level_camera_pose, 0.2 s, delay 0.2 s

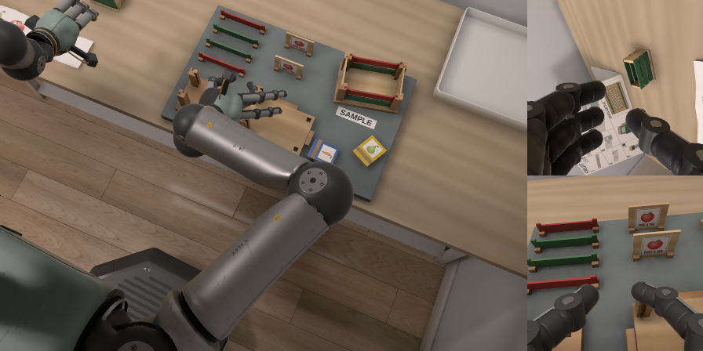R -56 1089 542, 35 54 77, 91 -1 -41, 26, tips 0 -23 145, 23 102 129, 0 21 147, -23 102 129. L -399 998 651, 15 63 77, -59 68 -44, 17, tips 0 18 145, 23 -17 146, 0 -17 146, -23 -17 146. Base. Camera 1235, 0 96 29, 100 0 0
R486772385535554577591499459026t500500500i500500500m500500500r500500500 L400750413515563577441568456017t500500500i500500500m500500500r500500500 B500500500

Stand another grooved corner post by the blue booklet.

R464769384534555576591500460026
